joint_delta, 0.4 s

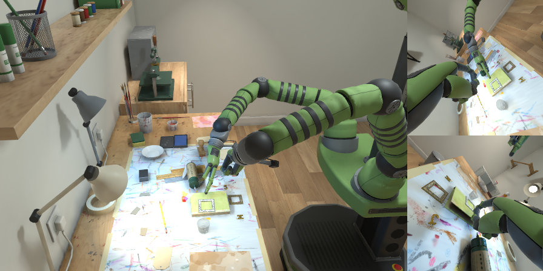R joints 19 73 61 84 -74 26 -34, 748 90 36, 40 18 -90, 10 97 24, 0, tips 35 92 109, 30 119 144, 5 30 68. L joints 0 25 -19 79 37 66 -128, 698 348 236, 40 -2 -92, -4 100 -4, 0, tips 35 -91 108, 30 -119 143, 5 -30 68. Torso joints 331. Camera 791 1174 906, -3 -86 -51, -100 5 -1

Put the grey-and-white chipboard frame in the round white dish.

Rt500500500i500500500m500500500 L587586540465584511432500t500500500i500499500m500500500
